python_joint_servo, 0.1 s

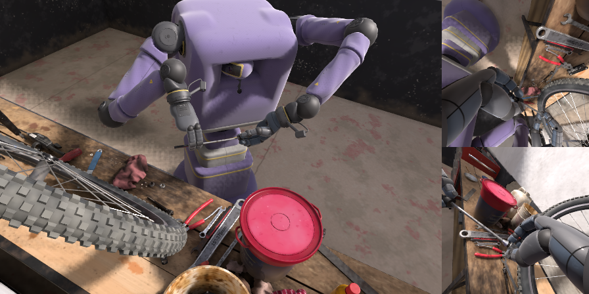R joints 46 46 -19 138 40 -103 47, 474 -263 221, 19 4 -98, 98 -2 19, 10, tips 17 27 106, 26 53 106, 7 53 106. L joints 121 10 -128 91 11 33 -71, 479 -111 212, 0 -100 0, 36 0 93, 7, tips 17 -28 105, 26 -50 106, 7 -50 106. Torso joints 292. Camera 1004 -402 757, -65 27 -71, 32 94 7
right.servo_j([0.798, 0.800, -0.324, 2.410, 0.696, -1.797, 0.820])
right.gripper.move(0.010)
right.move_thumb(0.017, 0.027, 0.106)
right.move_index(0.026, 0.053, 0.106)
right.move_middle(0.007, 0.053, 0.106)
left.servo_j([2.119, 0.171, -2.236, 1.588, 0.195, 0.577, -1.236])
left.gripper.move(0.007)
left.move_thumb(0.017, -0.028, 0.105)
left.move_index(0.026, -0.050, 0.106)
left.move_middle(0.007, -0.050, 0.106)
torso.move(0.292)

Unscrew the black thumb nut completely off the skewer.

right.servo_j([0.799, 0.800, -0.323, 2.410, 0.698, -1.798, 0.820])
right.gripper.move(0.000)
right.move_thumb(0.022, 0.061, 0.088)
right.move_index(0.026, 0.027, 0.091)
right.move_middle(0.007, 0.037, 0.099)
left.servo_j([1.939, 0.172, -2.108, 1.362, 0.143, 0.945, -0.837])
left.gripper.move(0.000)
left.move_thumb(0.018, -0.037, 0.103)
left.move_index(0.026, -0.044, 0.103)
left.move_middle(0.007, -0.047, 0.105)
